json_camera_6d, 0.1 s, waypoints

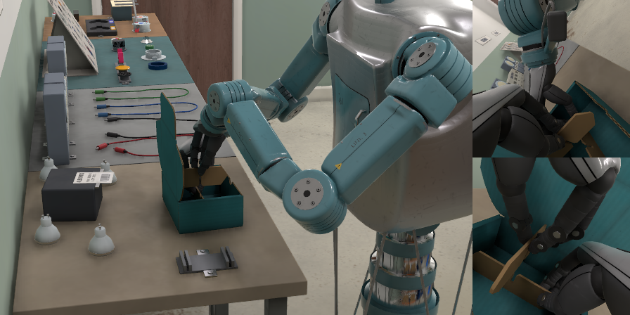R -90 66 1709, -2 99 12, -97 0 -24, 0, tips 16 39 124, 23 51 125, 4 52 125. L -74 20 1638, -23 90 37, 30 43 -85, 0, tips 15 -40 124, 21 -52 125, 5 -54 124. Base. Camera 724, 0 -93 -36
{"right": {"position": [-0.090, 0.066, 1.709], "rotation": [0.236, 0.118, -0.964, -0.971, 0.004, -0.237], "gripper": 0.000, "thumb": [0.016, 0.039, 0.124], "index": [0.023, 0.051, 0.125], "middle": [0.004, 0.052, 0.125]}, "left": {"position": [-0.074, 0.020, 1.638], "rotation": [0.926, 0.090, 0.367, 0.297, 0.429, -0.853], "gripper": 0.000, "thumb": [0.015, -0.040, 0.124], "index": [0.021, -0.052, 0.125], "middle": [0.005, -0.054, 0.124]}, "base": [0.000, 0.000, 0.000]}

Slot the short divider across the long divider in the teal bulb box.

{"right": {"position": [-0.091, 0.066, 1.709], "rotation": [0.237, 0.118, -0.964, -0.971, 0.004, -0.238], "gripper": 0.001, "thumb": [0.018, 0.057, 0.117], "index": [0.020, 0.040, 0.121], "middle": [0.004, 0.046, 0.121]}, "left": {"position": [-0.075, 0.029, 1.641], "rotation": [0.925, 0.090, 0.369, 0.298, 0.431, -0.852], "gripper": 0.001, "thumb": [0.017, -0.058, 0.117], "index": [0.020, -0.039, 0.120], "middle": [0.005, -0.049, 0.122]}, "base": [0.000, 0.000, 0.000]}
